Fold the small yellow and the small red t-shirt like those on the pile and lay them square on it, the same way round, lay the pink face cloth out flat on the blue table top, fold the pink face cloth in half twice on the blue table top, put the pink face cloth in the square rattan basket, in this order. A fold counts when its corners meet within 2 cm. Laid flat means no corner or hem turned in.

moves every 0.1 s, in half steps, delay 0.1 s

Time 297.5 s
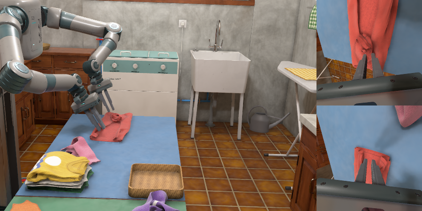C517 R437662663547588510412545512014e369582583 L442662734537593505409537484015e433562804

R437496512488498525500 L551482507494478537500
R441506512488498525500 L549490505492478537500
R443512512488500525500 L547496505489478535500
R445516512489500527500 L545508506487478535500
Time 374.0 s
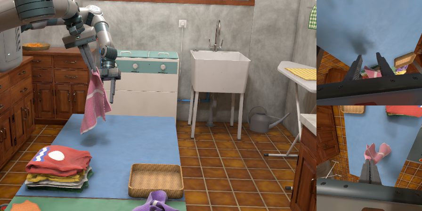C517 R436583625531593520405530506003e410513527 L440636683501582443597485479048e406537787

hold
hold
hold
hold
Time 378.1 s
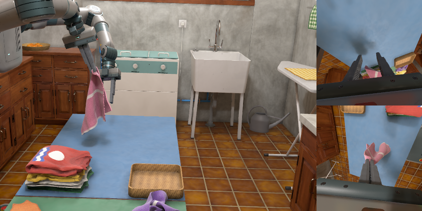C517 R436583625531593520405530506003e410513527 L440636683501582443597485479048e406537787

R498498502500478500500 L500498498496520480500
R500498504502472500500 L500498496493526473500
R500498504502466500500 L499498494491530469500
R500498504502462498500 L499496494490534465500
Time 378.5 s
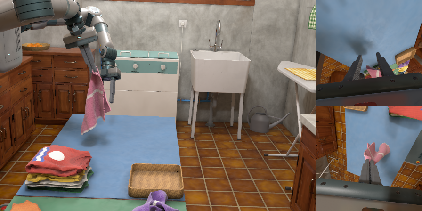C517 R437583626529593523405530496003e409514526 L441636683502581441593476471048e405539788

R501496506500460498500 L501494494490536465500
R499498506500460498500 L500496496490536465500
R499498506500460500500 L502494496490536465500
R498500504500460500500 L500496496490534465500
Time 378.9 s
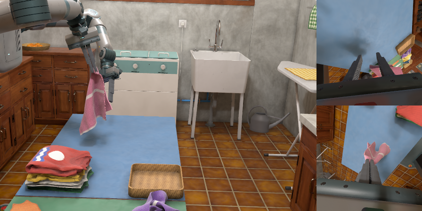C517 R437583627524593529408531477003e408516523 L441635682505577436579458456048e402543791

R500498504500460500500e495510492 L501494494490534463500
R498498504500460500500 L499496494490536463500
R498498504500460500500 L499496494490536463500
R498496504500460500500 L499494494490536465500
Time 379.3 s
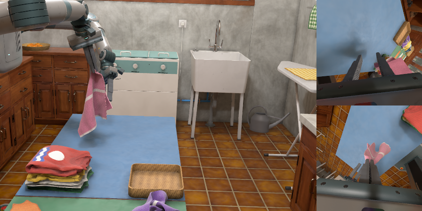C517 R437583627517593533415531457003e407518522 L441635681507572431560442445048e398548794

R498498504500460500500 L497494494490536465497
R498498504500460500500 L497494494490536465500
R498500504500460500500 L498496496490536463500
R498498502500460500500 L498496496490536463500
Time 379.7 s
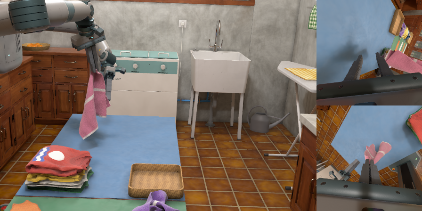C517 R437583628509593536426530440003e408520522 L441634681506567426535429439045e395554796

R498498502500460500500 L497494494490536463500
R498498502500460498500 L497494494488536465500
R498500502500460498500e514508515 L497494494488534465500
R498498502500460500500 L497494494488534463500
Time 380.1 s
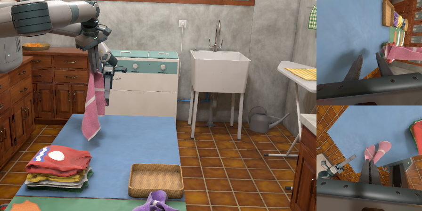C517 R438583629501593537441530425003e409523523 L441634680504562422508422438045e392561797

R498498502500460500500 L499494494488534463500
R498498504500460500500 L499494492488532461500
R498498504500460500500 L499492488486528459500
R498498504500460500500 L499492486484526459500
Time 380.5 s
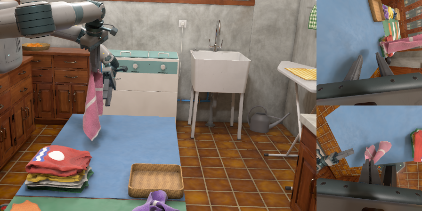C517 R438583629493593536458531414003e411524525 L442633679501557418481419444045e390567797

R496498504500460500500 L499492486484526457500
R496498504500460498500 L499492486484526457500
R496500504500460498500 L499492486484526457497
R498498504500462500500e521504528 L498490484484526459500
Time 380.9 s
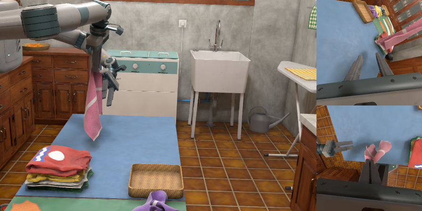C517 R438583630486593534478531407003e414526529 L442632677500549413456422456045e387574796

R498498504500462500500 L498490484482526460500
R498498504500460500500 L498490484482526460500
R498498504500460500500 L499492486482524458500
R498498504500460500500 L497492486484524457500
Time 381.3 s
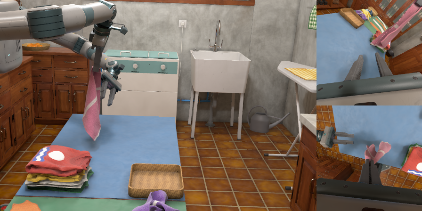C517 R438583631479593531497531405003e417526533 L442631675498541409434431470042e385581794

R498498504498460498500 L497492486484526457500
R498500502498460498500 L497492486484526457500
R498498502500460500500 L497492486484526459500
R500498502500460500500 L495492486484526459500e509534473
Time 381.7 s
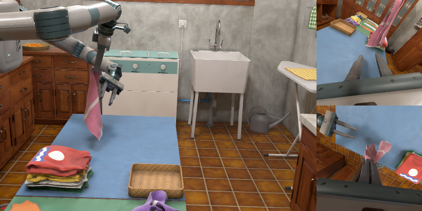C517 R438583632473593525518530406003e420527538 L442630673493534406417446486042e384587791

R500498502500460500500e520502536 L495492488484526459500e511530471
R498498502500460500500 L497490486482526458500e513530469
R498498502500460500500 L497492488482526458500
R500498502500460498500 L495494486484526459500
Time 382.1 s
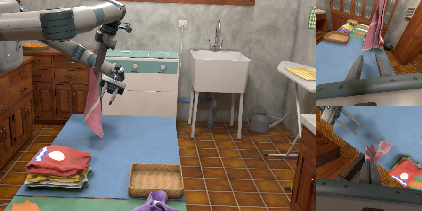C517 R438583632468593519538530413003e423528543 L441629671487528405406466503042e385592787

R500498502500460498500 L495494488484524459500
R500498502500464498500 L495492488486522463500
R500500500500470500500 L495494490487518469500
R498500500500478500500 L497494492492514477500
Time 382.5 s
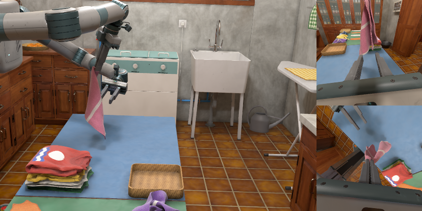C517 R439583633466593512555530422003e426528548 L441628670479523405402488518042e387596783

R498498500500486500500 L495496494494510484500
R498498498
hold
L498498498
